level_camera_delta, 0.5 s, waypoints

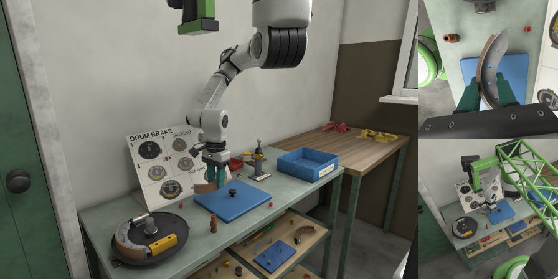R 13 395 770, -1 100 -1, -70 0 71, 33. Base. Camera 1313, -1 29 96, 100 3 0

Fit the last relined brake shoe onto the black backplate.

R450497461499429500468
